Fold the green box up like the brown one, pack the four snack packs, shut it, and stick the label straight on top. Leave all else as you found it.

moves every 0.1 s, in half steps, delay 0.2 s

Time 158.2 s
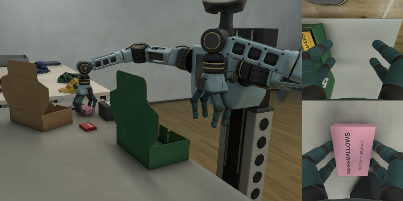C514 R415597602500600500564500577055t519465631i519536631m481536631r481464631e487525625 L543558443500600500546500411067t519541631i519458631m481459631r481541631e611524414

R539386459500522500500
R564424434500538500500
R584460414500550500500e517488520
R597486402500558497500e517490517
R604498394500562497500
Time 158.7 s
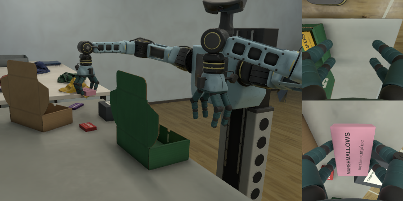C514 R420572596499600500571501571055t519465631i519536631m481536631r481464631e490519629 L543558443500600500546500411067t519541631i519458631m481459631r481541631e611524414

R605502393499562499500
R607504391499562499500
R605504393499562499500
R604504392499562499500
R604504392497562497500
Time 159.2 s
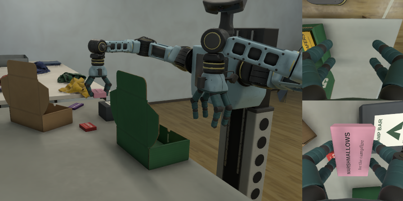C514 R439571576499600501593501536055t519465631i519536631m481536631r481464631e493518631 L543558443500600500546500411067t519541631i519458631m481459631r481541631e611524414

R607504391497562497500e475472456
R605504393497562497500e471468448
R605504393499562499500e469460435
R604504392499562499500
R601504389497562497500
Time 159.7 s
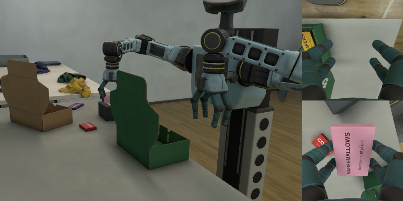C514 R459572554499600501600501494055t519465631i519536631m481536631r481464631e489514625 L543558443500600500546500411067t519541631i519458631m481459631r481541631e611524414

R598506386496562499500
R595506384494562500500
R592506381493560502500e480462381
R590506380493560502500e489462373
R589506378492558503500
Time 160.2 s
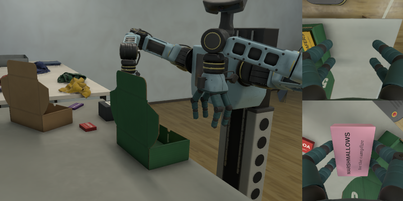C514 R478573532498600500588502453055t519465631i519536631m481536631r481464631e482506607 L543558442500600500546500411067t519541631i519458631m481459631r481541631e611524414

R588508380492558503500
R577522386493554502500
R563540398493548502500
R535566424494532500500
R510586453
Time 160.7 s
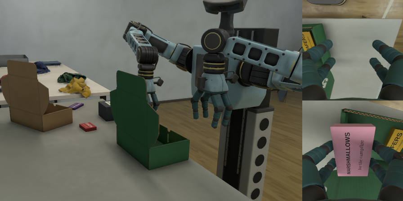C514 R495575508495600498563502422055t519465631i519536631m481536631r481464631e482500581 L543558442500600500546500411067t519541631i519458631m481459631r481541631e611524414

R496592478e499530456
R494590492e505518461
R496584499e513500461
R499576499t500504500i500494500m500494500r500506500e516498458
R497554500t500501500i500498500m500498500r500502500e514496469
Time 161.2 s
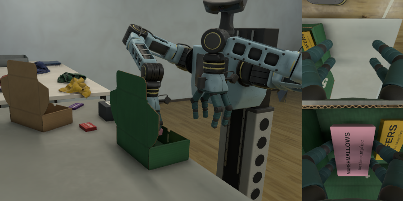C514 R498590497494600497551501414055t519465631i519536631m481536631r481464631e483504567 L543558442500600500546500411067t519541631i519458631m481459631r481541631e611524414

Rt500499500i500501500m500501500r500499500e507500483
Rt500497500i500503500m500503500r500497500
Rt500495500i500505500m500505500r500495500
Rt500492500i500508500m500508500r500493500
Rt500494500i500505500m500505500
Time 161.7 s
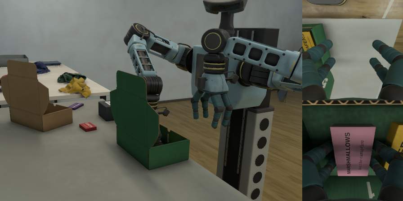C514 R497601497494600497552500414058t519463631i519538631m481537631r481463631e485504561 L543558442500600500546500411067t519541631i519458631m481459631r481541631e611524414

Rt500497500r500497500
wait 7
R502500504
hold
hold
hold
R503460503
R504422504
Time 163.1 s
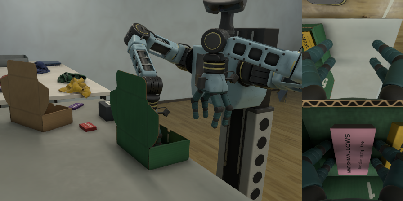C514 R497601497494600497552500414071t519456631i519544631m481543631r481457631e485504561 L543558442500600500546500411067t519541631i519458631m481459631r481541631e611524414

R512388511
R514378520500498500500t500501500i500499500m500499500
R500394548503480500500t500505500i500493500m500494500r500506500
R475418577503460500500t500501500i500499500m500499500r500500499
R448448601504442498500r500501500
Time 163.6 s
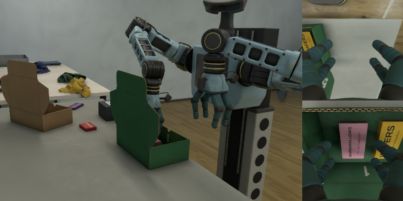C514 R499584499494600496552500415070t519457631i519543631m481543631r481457631e486497567 L543558442500600500546500411067t519541631i519458631m481459631r481541631e611524414

R429470616504432498500t500499500i500502500
R420484621504426498500
R415492623506424500500
R409496618506422500500e505540624
R400498610506422500500e511540608
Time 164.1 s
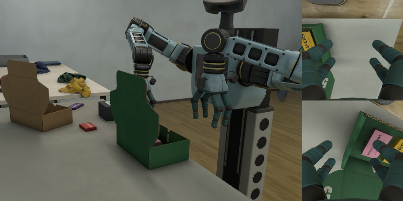C514 R487575519496600496582501443068t519458631i519542631m481542631r481458631e483496591 L543558442500600500546500411067t519541631i519458631m481459631r481541631e611524414

R388500593506422500500
R377502578504422501500
R366506563506424502500
R360510553506426502500
R358510546506428502500
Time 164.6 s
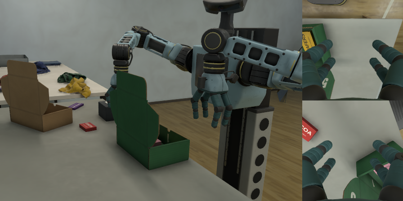C514 R466574538499600496600501493068t519458631i519542631m481542631r481458631e485505612 L543558443500600500546500411067t519541631i519458631m481459631r481541631e611524414

R357510541504428501500
R358510540504428501500
R365510538504432501500
R403508529503450503500
R444504518
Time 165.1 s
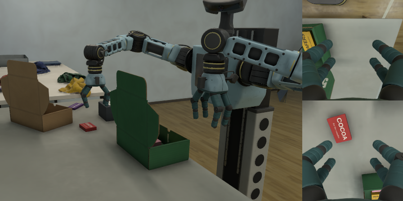C514 R438576546501600499591500542068t519458631i519542631m481542631r481458631e482510610 L543558443500600500546500411067t519541631i519458631m481459631r481541631e611524414

hold
R495500503500496503500
hold
hold
R501500501
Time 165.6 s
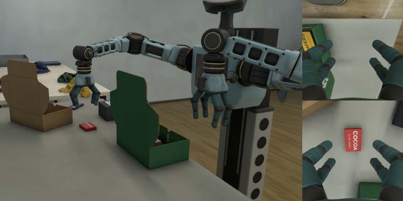C514 R428577549500600500582500557068t519458631i519542631m481542631r481458631e480512605 L543558443500600500546500411067t519541631i519458631m481459631r481541631e611524414

R507522495
R515558486500498500500e494514489
R519590482e490524484
R517602483e489530482
R512600489e489534482
R507594495e490536484
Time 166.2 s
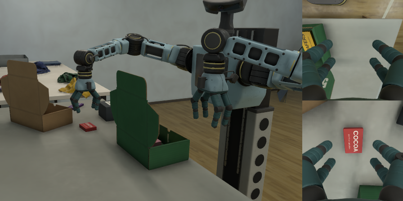C514 R429584547500600500582500557068t519458631i519542631m481542631r481458631e479514604 L543558443500600500546500411067t519541631i519458631m481459631r481541631e611524414

R506574500t500505500i500495500m500495500r500504500e492528485
R504546501
Rt500505500r500504500
Rt500505500i500495500m500495500r500505500
R501500501t500505500i500495500m500495500r500505500
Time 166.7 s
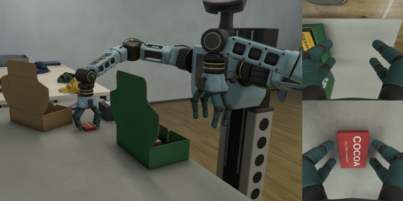C514 R431601546500600500582500558062t519461631i519539631m481539631r481460631e477520601 L543558442500600500546500411067t519541631i519458631m481459631r481541631e611524414

Rt500505500i500495500m500495500r500505500
Rt500505500i500495500m500495500r500505500
Rt500505500i500495500m500495500r500505500
Rt500499500i500499500m500499500r500505500
Rt500502499i500497499m500497499r500503499
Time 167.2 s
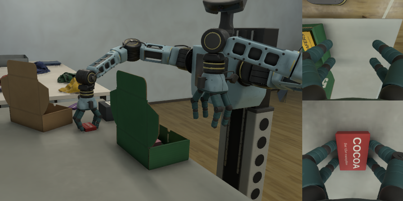C514 R431602546500600500582500557050t519468631i519534631m481533631r481466631e477520601 L543558442500600500546500411067t519541631i519458631m481459631r481541631e611524414

Rt500505499i500491498m500491498r500508498
Rt500507499i500490498m500490498
Ri500491499
Rr500508499
hold
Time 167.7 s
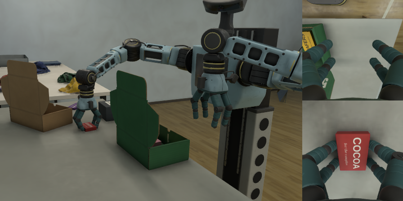C514 R431602546500600500582500557048t519469631i519532631m481532631r481468631e477520601 L543558442500600500546500411067t519541631i519458631m481459631r481541631e611524414

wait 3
R501454501
R504410501
R514376499499506501500
R531372495500516500500
R566398489500536500500
R600430484501556499500
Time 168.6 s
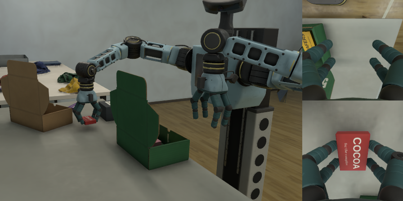C514 R431592546500600500582500557047t519469631i519532631m481532631r481469631e478516603 L543558442500600500546500411067t519541631i519458631m481459631r481541631e611524414

R626458481501570499500e522464533
R639472479501576499500
R643480477500580497500
R641482473499580499500
R636484460499578499500
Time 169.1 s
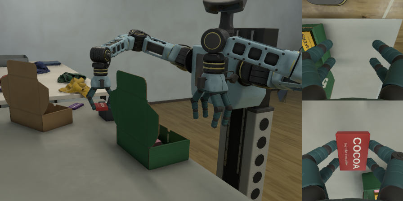C514 R449577542499600500597501524047t519469631i519532631m481532631r481469631e483508610 L543558443500600500546500411067t519541631i519458631m481459631r481541631e611524414

R630488444499574499500
R617492422497566497500e496458429
R603496404496558499500
R593500392496552499500
R586502384494550500500
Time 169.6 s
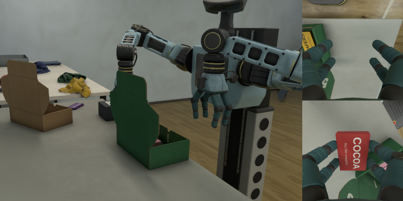C514 R475574533498600500596502473047t519469631i519532631m481532631r481469631e484502607 L543558443500600500546500411067t519541631i519458631m481459631r481541631e611524414

R585502383494548500500
R585502380494548500500
R585502383494548500500
R585502380494548500500
R583502382493548502500
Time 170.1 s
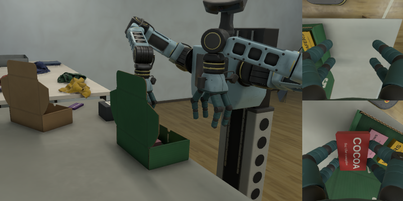C514 R492574510497600499581502441047t519469631i519532631m481532631r481469631e484495583 L543558442500600500546500411067t519541631i519458631m481459631r481541631e611524414

R581508385493546502500
R563530398494540500500
R540554415496530502500
R515576444497518500500
R498586466497510500500
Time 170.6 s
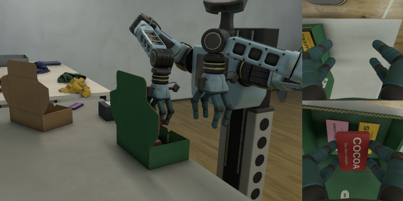C514 R507576487494600498558502419047t519469631i519532631m481532631r481469631e492494558 L543558442500600500546500411067t519541631i519458631m481459631r481541631e611524414

R495586485
R495578493t500504499i500493499m500494499r500506499
R499554499t500501500i500498500m500498500r500502500
R500530500t500499500i500501500m500501500r500499500
Rt500497500i500503500m500503500r500497500
